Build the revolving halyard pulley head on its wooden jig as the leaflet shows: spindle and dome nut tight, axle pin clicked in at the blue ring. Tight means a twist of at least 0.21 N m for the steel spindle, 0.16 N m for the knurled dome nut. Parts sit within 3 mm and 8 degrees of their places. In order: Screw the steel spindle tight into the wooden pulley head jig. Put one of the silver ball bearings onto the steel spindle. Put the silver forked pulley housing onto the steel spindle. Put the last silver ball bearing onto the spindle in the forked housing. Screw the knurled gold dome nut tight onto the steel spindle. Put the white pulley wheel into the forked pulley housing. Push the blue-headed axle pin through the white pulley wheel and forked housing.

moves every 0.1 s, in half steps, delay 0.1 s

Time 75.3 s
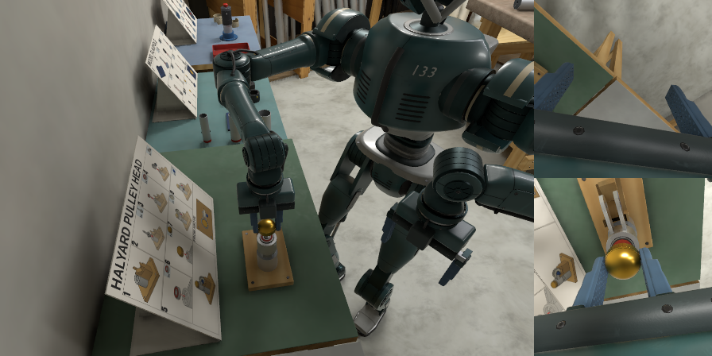C544 R495647362500600500599500511039e476591435 L564637335500600500565500424110e635590313

hold
R500504500
R500514500
R500520500498502501500
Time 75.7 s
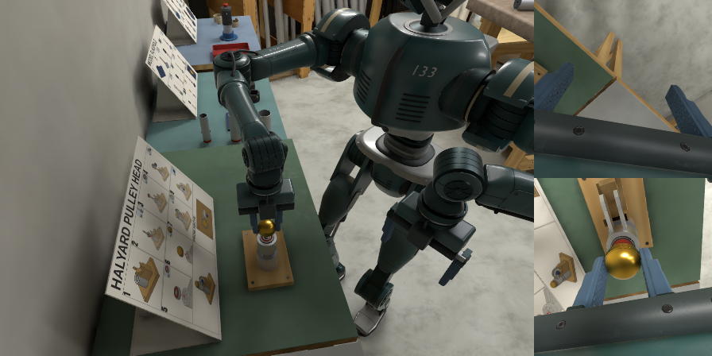C544 R495649362500600501599500511039e476592434 L564637335500600500565500424110e635590313

R502518499
R500514500
R500512500
R500508500
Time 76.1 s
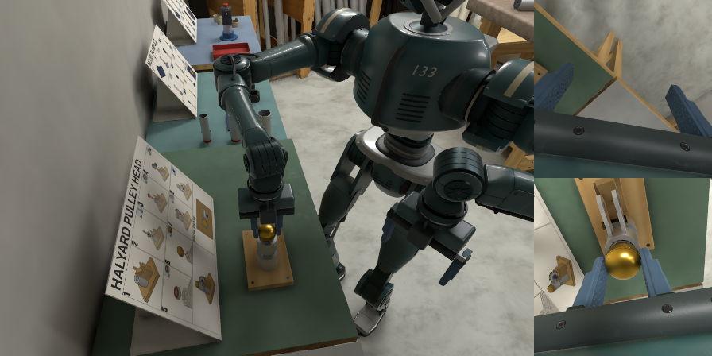C544 R495652362500600500599500510039e476594435 L564637335500600500565500424110e635590313

hold
R502502499500524500500
R500504500500568500500
R500504500500600500500
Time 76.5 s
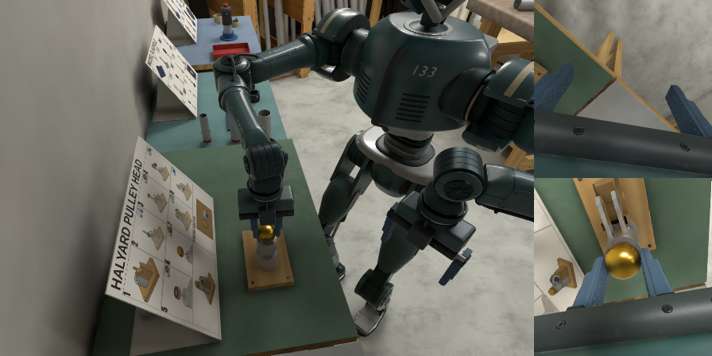C544 R495652362500600500600500497038e476594435 L564637335500600500565500424110e635590313

R500504500500610500500
R500504500500612500500
R500504500501612502500e501498497
R500504500501614502500
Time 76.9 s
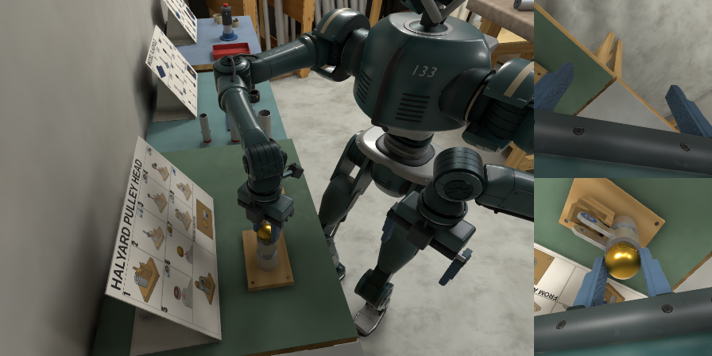C544 R495652362500600500558500419038e476594435 L564637335500600500565500424110e635589313

R500504500501614502500
R500504500501612502500
R501504502501612502500
R503504501500612500500
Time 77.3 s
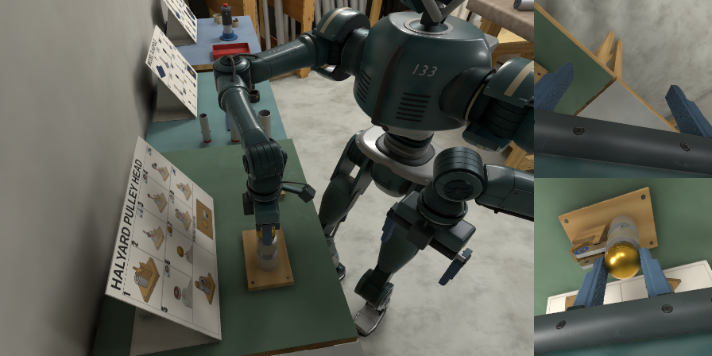C544 R495652363500600499489499401038e476594435 L564637335500600500565500424110e635589313

R503504501502612499500
R502504499502612499500
R502504499500614500500e500498500
R502504499500612500500
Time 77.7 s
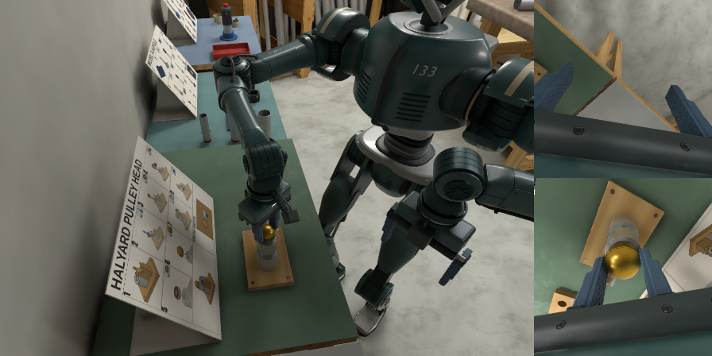C544 R495652363500600500419500442038e476594435 L564637335500600500565500424110e635589313

R502504499500612500500
R502504499501612502500
R502504499501612502500
R502504499500612500500
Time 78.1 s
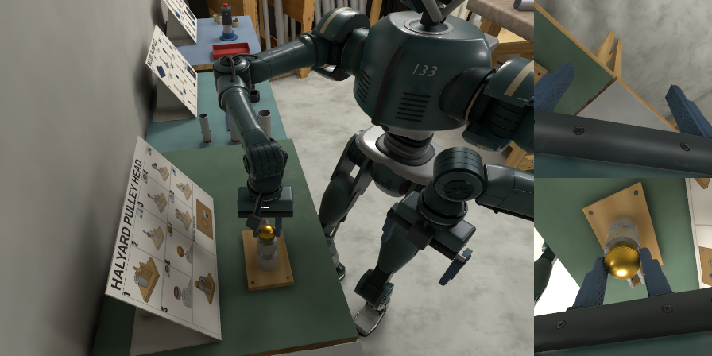C544 R495652363500600500402500521038e476594435 L564637335500600500565500424110e635589313

R502504499500612500500
R502502499501612502500
R502504499501612502500
R502504499501614502500
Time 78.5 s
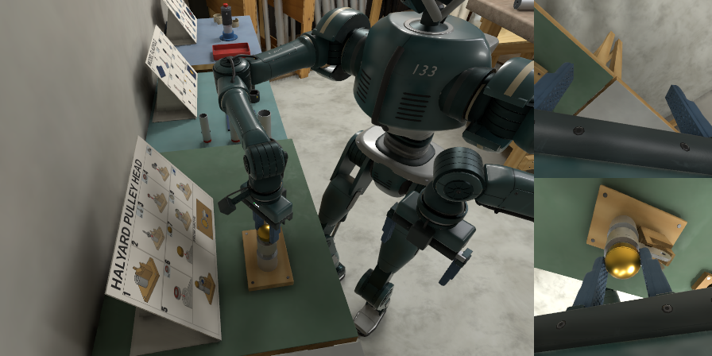C544 R495652363500600499450501587038e476595435 L564637335500600500565500424110e635589313

R502502499502614499500e501496497
R502502499502612499500
R502502499503612501500
R502502499501610502500
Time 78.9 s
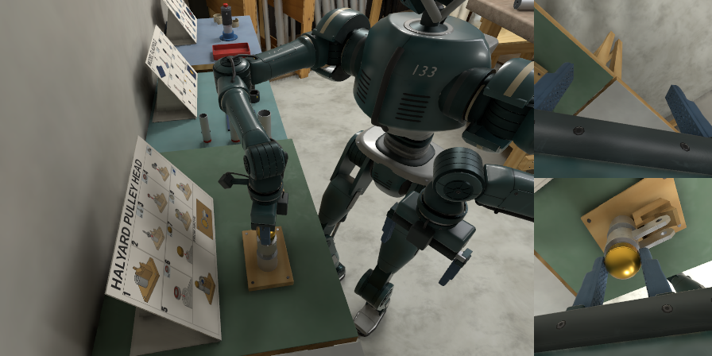C544 R495652363500600499532501595038e476594435 L564637335500600500565500424110e635590313

R502502499500612500500
R502502499500586500500
R502502499500542500500
hold
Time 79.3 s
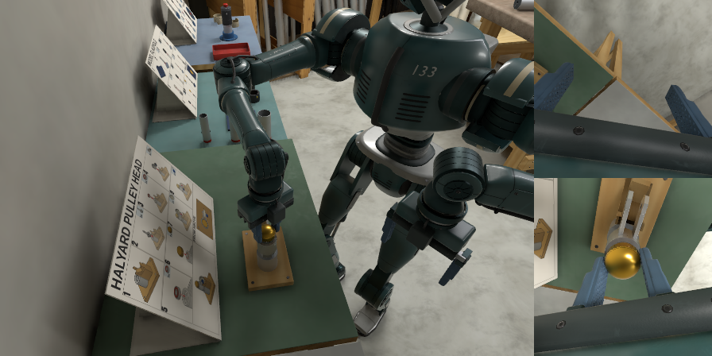C544 R495653362500600500586500552038e476595435 L564637335500600500565500424110e635589313

hold
R500500500500500500500
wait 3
R500500500500500500515
R500500500500500500508
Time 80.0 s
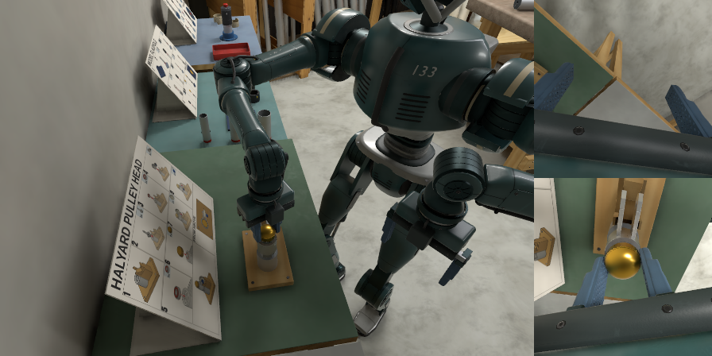C544 R495653362500600500586500551038e476595435 L564637335500600500565500424110e635589313

hold
hold
R500500500500496500500
R500502500500464500500
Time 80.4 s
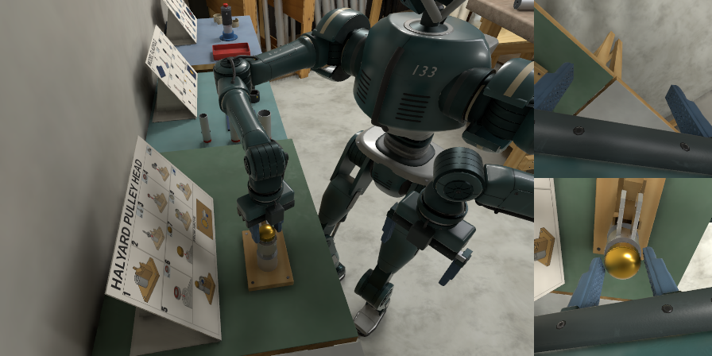C544 R495653362500600500586500552046e476595435 L564637335500600500565500424110e635589313

R500502500500422500500
R500502500501402497500
R500500500501398497500
R500500500500396500500
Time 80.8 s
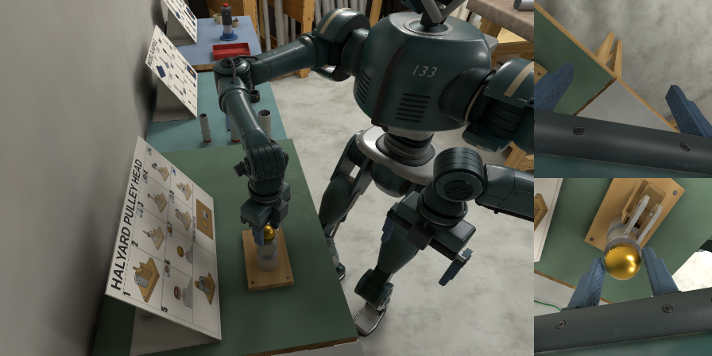C544 R495653362500600500545500589046e476595435 L564637335500600500565500424110e635589313

R500500500500394500500
R500500500499394498500
R500500500499396498500
R500500500500396500500
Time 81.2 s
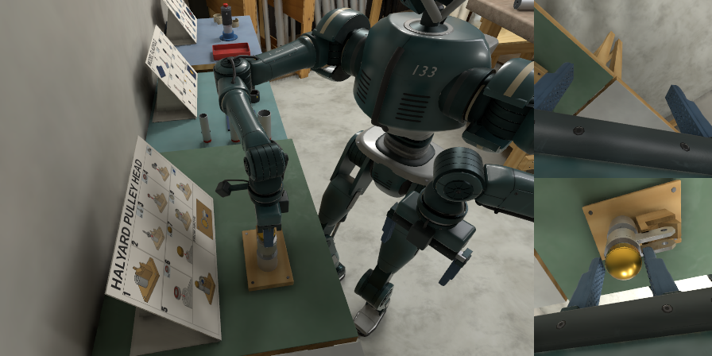C544 R495653362500600500468500595046e476595435 L564637335500600500565500424110e635589313

R500500500500398500500
R500500500499398498500
R500500500499396498500
R501500502500396500500
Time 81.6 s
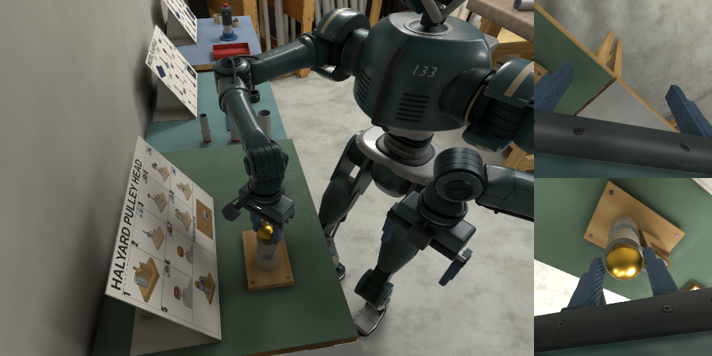C544 R495653362500600500411500546046e476595435 L564637335500600500565500424110e635589313

R501498502500396500500
R500498500499396498500
R500500500499396498500
R500500500500396500500
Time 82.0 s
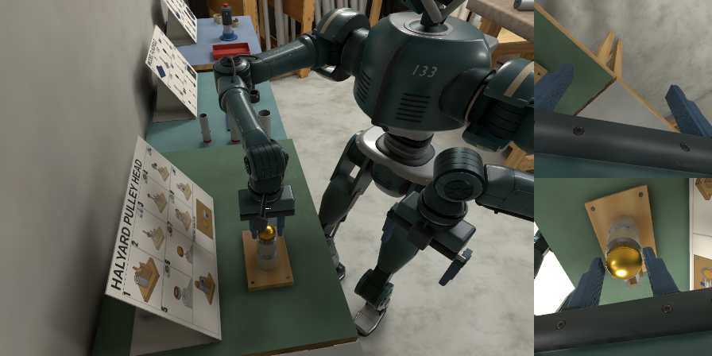C544 R495653363500600500408500460046e476594435 L564637335500600500565500424110e635589313

R500500500500396500500
R500500500500396500500
R500500500501396497500
R500500500501396497500
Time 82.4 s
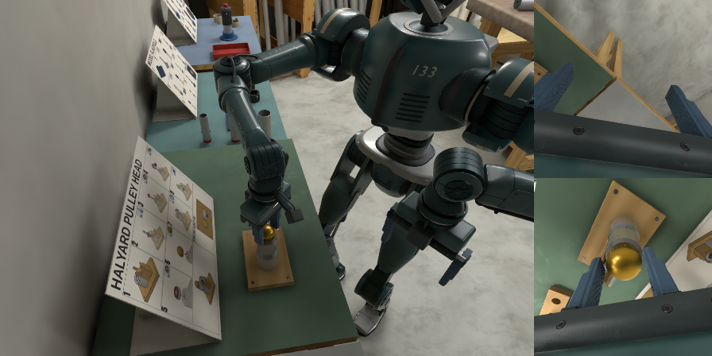C544 R495653363500600500463500407046e476594435 L564637335500600500565500424110e635589313

R500500500500396500500
R500500500500396500500
R498500501499396498500
R500500500499396498500
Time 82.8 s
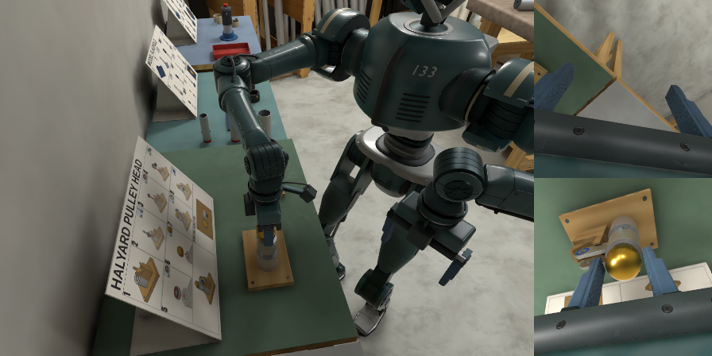C544 R495653363500600500539500408046e476594435 L564637335500600500565500424110e635589313

R500500500500396500500
R500500500500396500500
R500500500500396500500
R500500500499396498500
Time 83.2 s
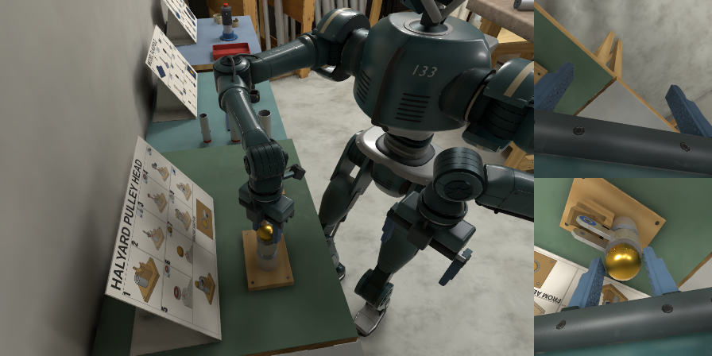C544 R495653363500600500593500462046e476594435 L564637335500600500565500424110e635589313

R500500500502398499500
R500500500500432500500
R500500500500472500500
hold
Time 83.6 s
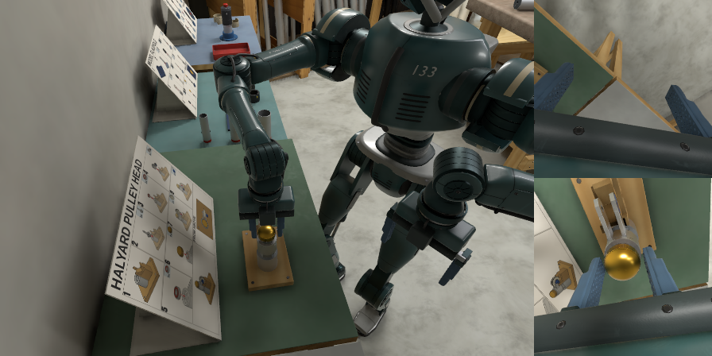C544 R495653363500600500599500512046e476594435 L564637335500600500565500424110e635589313

R500500500500500500460
R500500500500502500460
R500500500500502500460
R502500499500500500490
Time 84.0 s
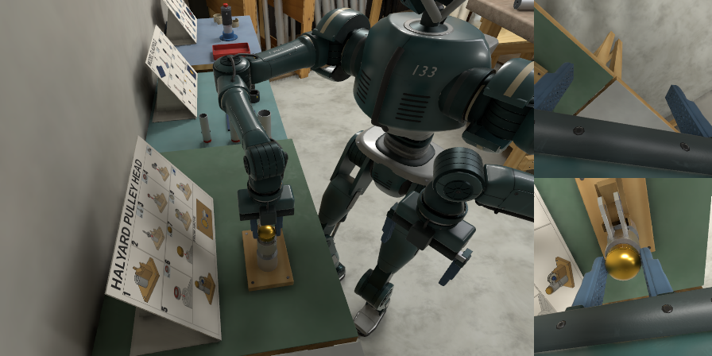C544 R495653363500600500599500512039e476594435 L564637335500600500565500424110e635589313

R502500499500502500490
R502500499500538500490
R500500500500582500500
R500500500500604500500
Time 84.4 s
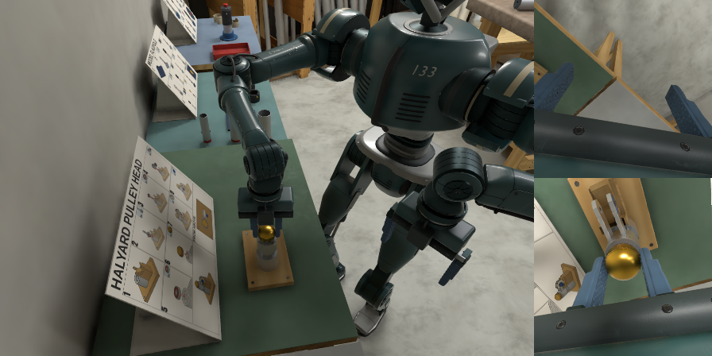C544 R495653363500600500598500482039e476594435 L564637335500600500565500424110e635589313

R500500500501610502500
R500500500501612502500e500492500
R500500500501612502500
R500500500501612502500
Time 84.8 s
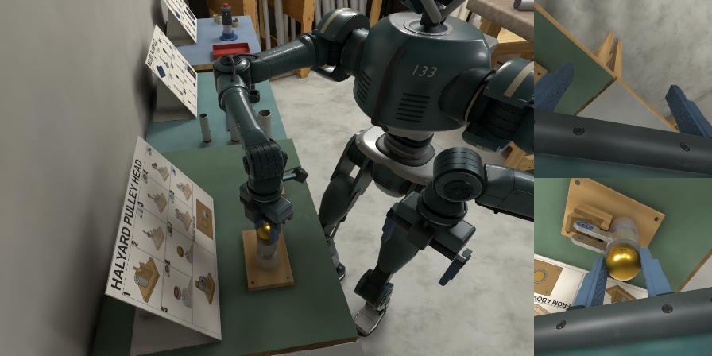C544 R495653363501600500544499410039e476593435 L564637335500600500565500424110e635590313

R500500500501610502500
R500500500501610502500
R500500500503612501500
R501500502503612501500
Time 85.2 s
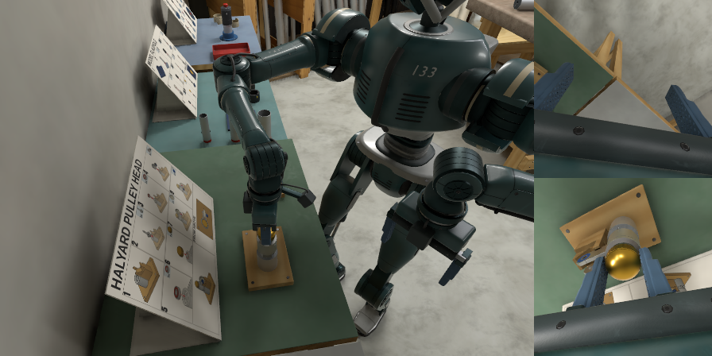C544 R495653363500600500473500404039e476594435 L564637335500600500565500424110e635590313

R501500502501612502500
R501500502500612500500
R501500502500610500500
R501500502501612502500
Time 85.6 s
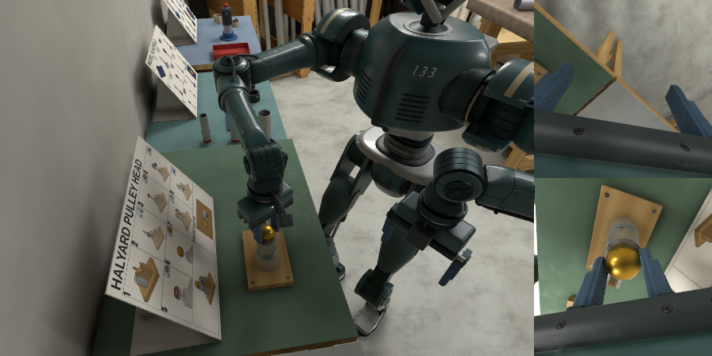C544 R495653362500600499406500465039e476594435 L564637335500600500565500424110e635590313

R501500502501612502500
R501500502500612500500
R501500502501612502500
R501500502503612501500
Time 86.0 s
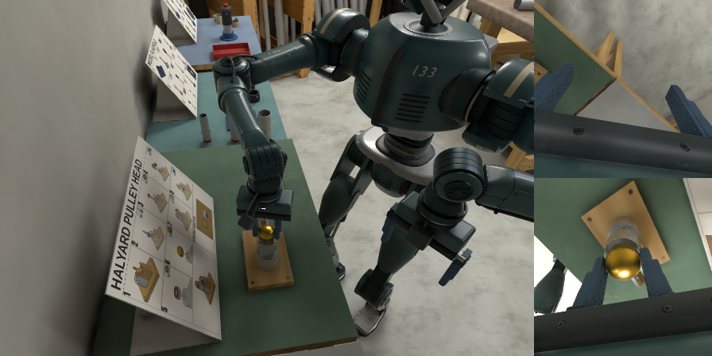C544 R495653362500600499412500547039e476595435 L564637335500600500565500424110e635590313

R501500502503610501500
R501500502501610502500
R501500502501610502500
R503500501503612501500
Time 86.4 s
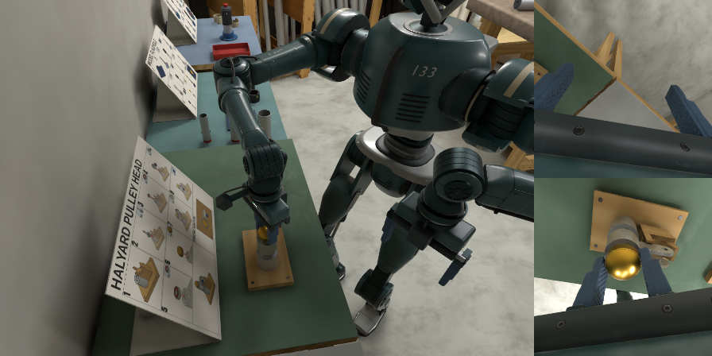C544 R495653363500600499475501597039e476595435 L564637335500600500565500424110e635590313

R503500501503612501500
R503500501501612502500
R503500501502612499500e501496497
R503500501502612499500
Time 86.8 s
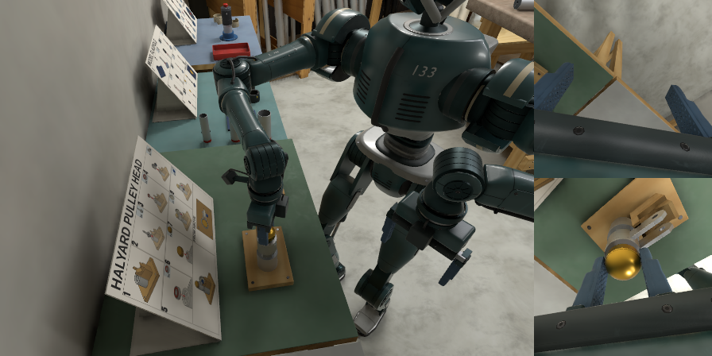C544 R495653363500600500546500589039e476595435 L564637335500600500565500424110e635589313

R503500501500608500500
R503500501500574500500
R502500499500530500500
hold
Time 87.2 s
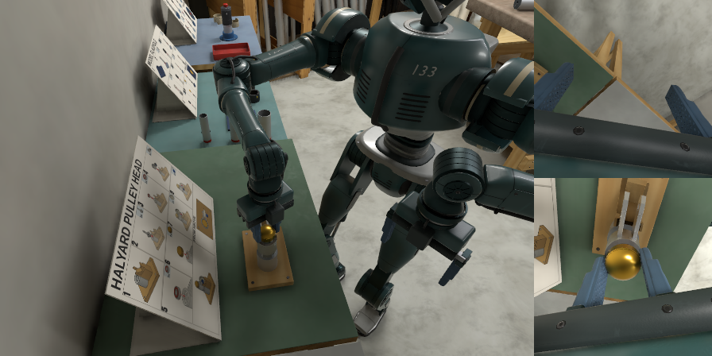C544 R495653363500600500585500552039e476595435 L564637335500600500565500424110e635589313

hold
R502500499500500500514
R502500499500500500508
hold
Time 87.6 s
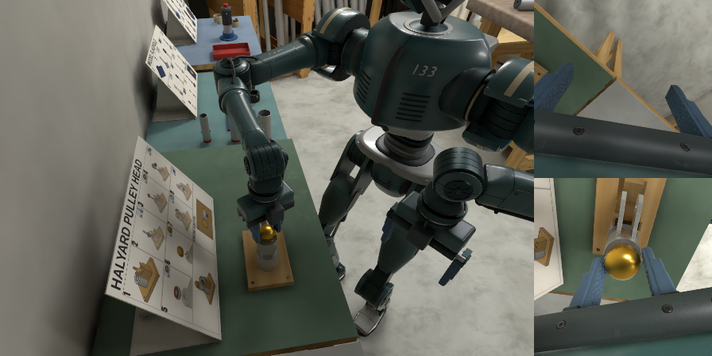C544 R495653363500600500586500552047e476595435 L564637335500600500565500424110e635589313

R498500501
R498500501500482500500
R500500500500438500500
R500500500499404498500
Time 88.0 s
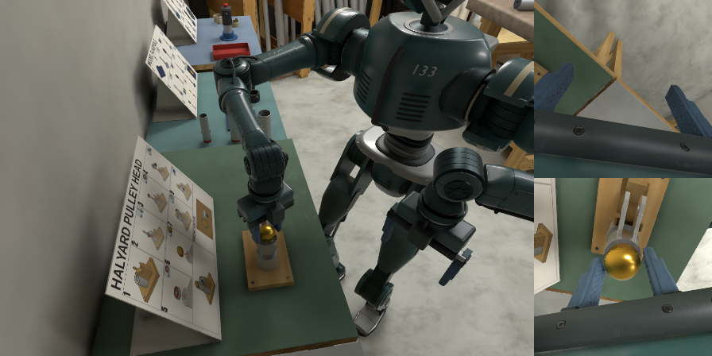C544 R495653363500600500573500568047e476595435 L564637335500600500565500424110e635589313

R500500500499392498500
R498500501500390500500
R500500500500388500500
R500498500500388500500
